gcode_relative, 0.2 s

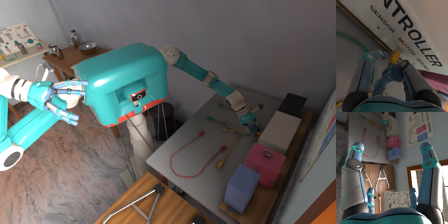R 340 -261 500, 38 76 -53, 92 -37 12, 126, tips 0 -73 123, 72 0 123, 0 72 123, -72 0 123. L 548 441 54, 65 16 -74, 72 20 67, 0, tips 0 -15 98, 18 0 123, 0 15 77, -18 0 123. Base. Camera 884 -272 834, -65 38 -65, 57 81 -10

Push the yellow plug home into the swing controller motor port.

T1 G91 G1 X-0.3 Y0.0 Z0.1
T2 G91 G1 X-6.9 Y-2.7 Z-1.2 A0.2 B-0.3 C0.0 S0.0
